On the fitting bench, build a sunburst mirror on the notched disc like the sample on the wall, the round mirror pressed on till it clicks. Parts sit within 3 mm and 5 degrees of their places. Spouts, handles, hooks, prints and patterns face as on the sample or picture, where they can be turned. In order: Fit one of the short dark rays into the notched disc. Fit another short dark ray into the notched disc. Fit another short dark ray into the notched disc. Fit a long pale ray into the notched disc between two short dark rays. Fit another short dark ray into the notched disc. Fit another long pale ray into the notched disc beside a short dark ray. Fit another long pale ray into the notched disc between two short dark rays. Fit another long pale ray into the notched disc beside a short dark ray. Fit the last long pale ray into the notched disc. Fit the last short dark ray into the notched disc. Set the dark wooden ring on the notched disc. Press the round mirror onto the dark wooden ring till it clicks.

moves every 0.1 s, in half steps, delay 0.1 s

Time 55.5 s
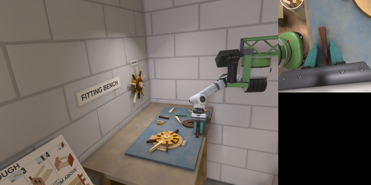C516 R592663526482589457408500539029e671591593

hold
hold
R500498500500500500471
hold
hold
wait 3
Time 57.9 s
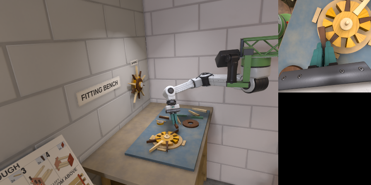C516 R551645531507588453401501486009e624584586

R403522516502466502500
R410532513502468502500
R438542510502474500500
R466546507502480500500
R486534507
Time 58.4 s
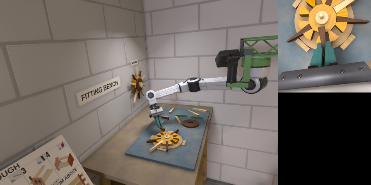C516 R527651534521588457410500457009e597587565

hold
R500502502
hold
hold
R500500500500498500500
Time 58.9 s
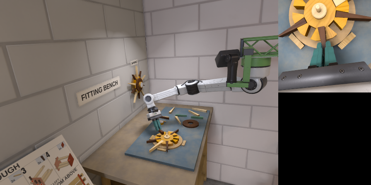C516 R525656535522589459412500453009e594589561

R500502498
R500506498
R500508500
R500510500
R500510500
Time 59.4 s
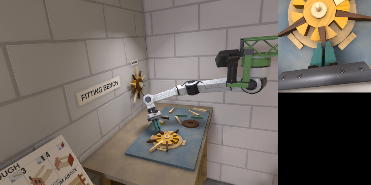C516 R525657535523589459412501452009e593590561

R500510500
R500510500
R502512500
R502510500
R500506500
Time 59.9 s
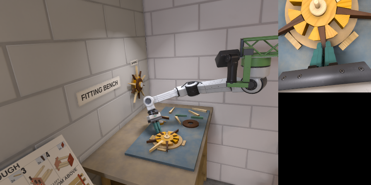C516 R525660535523589459412500452009e593592560

hold
hold
hold
R502498500500500502524
hold
R500500500
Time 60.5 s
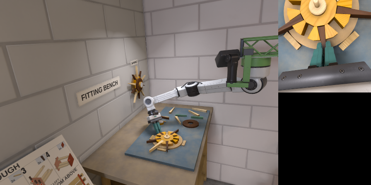C516 R525661535522589459412500452009e593592560

hold
hold
hold
hold
hold
R502468504502504500500
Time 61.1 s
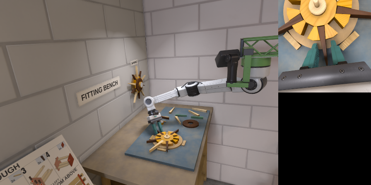C516 R525661535522589459412500452033e593592560

R505438514504508502500
R516428543506516504500
R527440571510522504500
R535456591512526504500
R538470597512528504500
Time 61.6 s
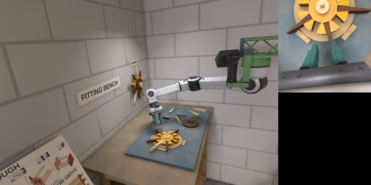C516 R528648544516591462407500462033e601584570

R540484601512528504500
R540490603512528504500
R542496603512528502500
R542498605512528502500
R542500603514526499500
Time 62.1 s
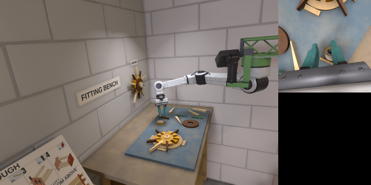C516 R538644570504595470401500487033e618578583

R542500603514526499500
R540500603514528499500
R542500605514528499500
R542502605514528497500
R544506604514528497500
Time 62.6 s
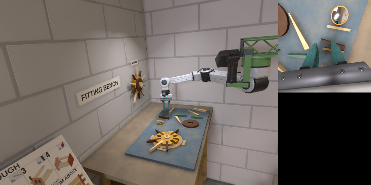C516 R549644598498598482401500513033e630575589

R544512602514528497500
R544518600512526496500
R540530595512526496500
R535542583512526496500
R524548559512522496500
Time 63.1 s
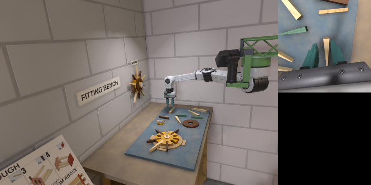C516 R561648625498600494407500537033e634576590

R513546534508516496500
R504530512504508498500
hold
hold
hold
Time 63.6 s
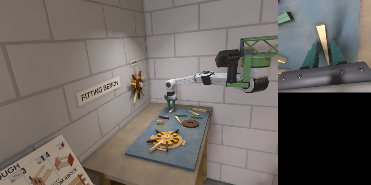C516 R564657634500600500413500549033e631582589

R502520500
R502538500
R500538500
R500524500
hold
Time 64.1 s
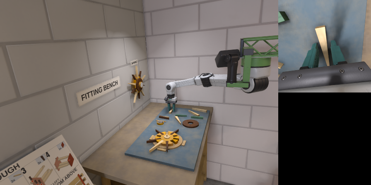C516 R565664634500600500413500549033e630585588

hold
hold
R500500500500500500467
hold
hold
hold
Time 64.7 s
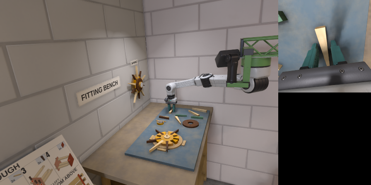C516 R565665634500600500413500549030e630586588

hold
hold
hold
hold
R500466494500502500500
R499434486500506500500
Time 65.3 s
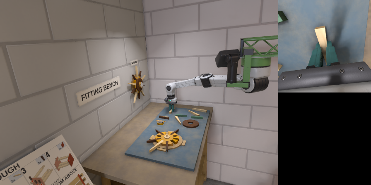C516 R565665634500600500413500549014e630586588

R499420462500514500500
R497430432500520500500e545436518
R497444410500522500500
R496460398498522500500
R496476392498522500500
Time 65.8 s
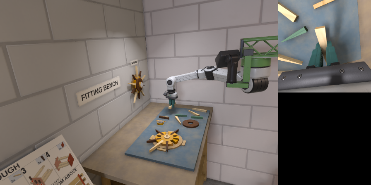C516 R564648621500600501420499560014e640572592

R496486388498522500500
R496494388498524500500
R494498388498524500500
R494498388500522500500
R496498388500522500500
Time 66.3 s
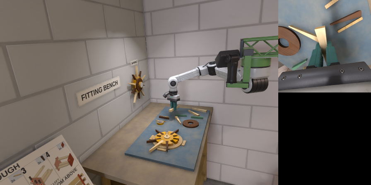C516 R563644592499600500434500575014e643564592

R496500388498522500500
R496500390498522498500
R494500390500524498500
R494500390500524500500
R496502388498522500500
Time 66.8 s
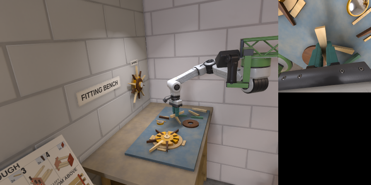C516 R561644562500600500451500587014e635559589

R496504390498522500500
R494510390500522500500
R494516392500522500500
R496528398500522500500
R497540410500522500500
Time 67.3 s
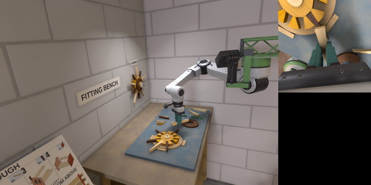C516 R560646533500600500469500595014e619558582

R498548438500518500500
R499546466498512502500
R500530488
R500510496500502500500
hold
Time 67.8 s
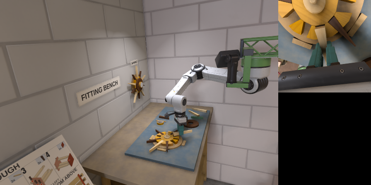C516 R560657519499600499483501598014e608565577

hold
hold
R500500500500502500500
R500500498
hold
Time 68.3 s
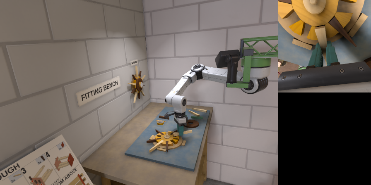C516 R560658518500600500484500599014e608565576

R500500500
R500504500
R500510500
R500512500
R500512500
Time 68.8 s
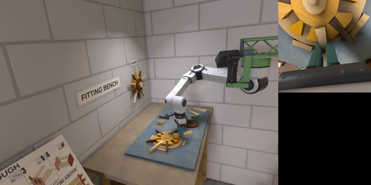C516 R559659518500600500484500599014e608566576

R500510500
R502510500
R502510500
R500510498
hold
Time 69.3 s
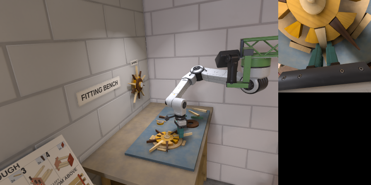C516 R560662518500600500484500599014e607568576

hold
R500500500500500500519
hold
hold
R502498500
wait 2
